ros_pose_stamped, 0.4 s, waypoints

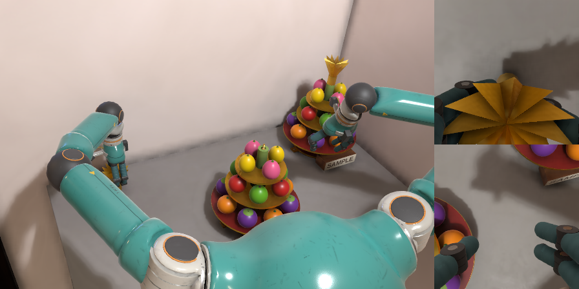R 466 -275 213, 39 -1 -92, -4 -100 0, 52, tips 0 -35 146, 12 34 147, -12 34 147. L 640 299 45, 0 0 -100, 97 22 0, 21, tips 0 22 144, 12 -16 145, -12 -16 145. Base. Camera -392 331 967, 75 -25 -61, -27 -96 6
right_pose: {position: {x: 0.4665, y: -0.2755, z: 0.2125}, orientation: {x: 0.980, y: -0.020, z: 0.199, w: 0.003}}
right_gripper: {position: 0.0518}
right_thumb: {thumb_x: 0.0000, thumb_y: -0.0350, thumb_z: 0.1456}
right_index: {index_x: 0.0115, index_y: 0.0341, index_z: 0.1466}
right_middle: {middle_x: -0.0115, middle_y: 0.0337, middle_z: 0.1468}
left_pose: {position: {x: 0.6396, y: 0.2988, z: 0.0448}, orientation: {x: -0.623, y: -0.782, z: 0.000, w: 0.000}}
left_gripper: {position: 0.0212}
left_thumb: {thumb_x: 0.0000, thumb_y: 0.0225, thumb_z: 0.1435}
left_index: {index_x: 0.0115, index_y: -0.0160, index_z: 0.1447}
left_middle: {middle_x: -0.0115, middle_y: -0.0156, middle_z: 0.1448}
base: {forward: 0.0000, left: 0.0000, turn_left: 0.000}

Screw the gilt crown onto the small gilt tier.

right_pose: {position: {x: 0.4666, y: -0.2754, z: 0.2125}, orientation: {x: 0.980, y: -0.020, z: 0.199, w: 0.003}}
right_gripper: {position: 0.0523}
right_thumb: {thumb_x: 0.0000, thumb_y: -0.0353, thumb_z: 0.1456}
right_index: {index_x: 0.0115, index_y: 0.0344, index_z: 0.1467}
right_middle: {middle_x: -0.0115, middle_y: 0.0340, middle_z: 0.1468}
left_pose: {position: {x: 0.5893, y: 0.1994, z: 0.1496}, orientation: {x: -0.576, y: -0.818, z: 0.002, w: -0.001}}
left_gripper: {position: 0.0061}
left_thumb: {thumb_x: 0.0000, thumb_y: -0.0035, thumb_z: 0.1317}
left_index: {index_x: 0.0115, index_y: 0.0049, index_z: 0.1364}
left_middle: {middle_x: -0.0115, middle_y: 0.0053, middle_z: 0.1356}
